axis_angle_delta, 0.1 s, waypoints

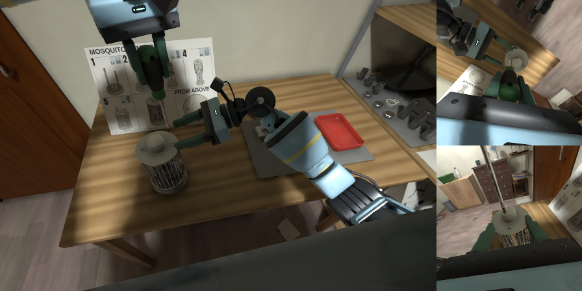R 514 12 963, 2 95 -31, 100 -2 0, 65. L 512 33 1136, 0 0 -100, -35 94 0, 33. Base. Head -12 52. Camera 172 -16 1339, 60 -13 -79, -21 -98 0

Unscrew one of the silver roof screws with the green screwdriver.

right position: -0.3 4.1 -1.0; rotation: -0.84 0.11 0.53 0.6; gripper: 5.5
left position: 0.0 0.0 -1.1; rotation: 0.01 0.00 -1.00 13.8; gripper: 0.0
base: 0.0 0.0 0.0
